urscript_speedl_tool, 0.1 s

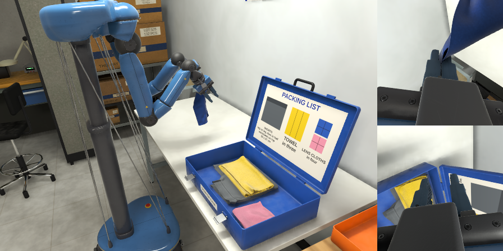R 99 480 1334, 53 82 21, 76 -57 31, 32. L 42 411 1543, 54 60 59, -77 63 7, 6. Base. Camera 850, -3 43 90, 100 7 0

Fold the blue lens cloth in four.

speedl(in_tool([0.000, 0.000, 0.000, 0.00, 0.00, 0.00]), a=5) # right
rq_move(168) # right
speedl(in_tool([0.000, 0.000, 0.000, 0.00, 0.00, 0.00]), a=5) # left
rq_move(243) # left
set_base([0.008, 0.128, 0.00])
